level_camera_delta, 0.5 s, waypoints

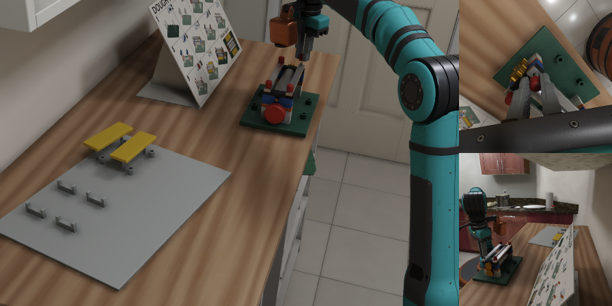R 239 664 1512, 0 100 0, 69 0 -72, 15. Camera 807, 3 55 84, 100 -6 0

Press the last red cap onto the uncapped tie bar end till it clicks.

R500520500500500500485
